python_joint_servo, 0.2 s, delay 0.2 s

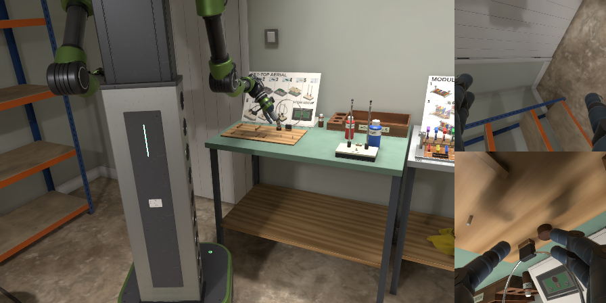R joints 20 8 74 -42 -94 -32, 478 -483 808, 27 -40 -88, 90 43 8, 46, tips 0 -32 146, 12 31 147, -12 31 147. L joints 2 -50 137 1 -67 -2, 316 222 959, 87 0 -50, -50 0 -87, 126, tips 0 75 145, 12 -74 147, -12 -74 147. Torso joints 715. Base. Camera -1282 -335 1367, 93 6 -37, 4 -100 -6
right.servo_j([0.342, 0.146, 1.294, -0.740, -1.632, -0.561])
right.gripper.move(0.046)
right.move_thumb(0.000, -0.032, 0.146)
right.move_index(0.012, 0.031, 0.147)
right.move_middle(-0.012, 0.031, 0.147)
left.servo_j([0.027, -0.871, 2.392, 0.011, -1.173, -0.030])
left.gripper.move(0.126)
left.move_thumb(0.000, 0.075, 0.145)
left.move_index(0.012, -0.074, 0.147)
left.move_middle(-0.012, -0.074, 0.147)
torso.move(0.715)
base.move(0.000, 0.000, 0.000)

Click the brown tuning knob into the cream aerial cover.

right.servo_j([0.288, 0.270, 1.134, -0.705, -1.706, -0.375])
right.move_middle(-0.012, 0.032, 0.147)
left.servo_j([0.028, -0.872, 2.392, 0.011, -1.172, -0.031])
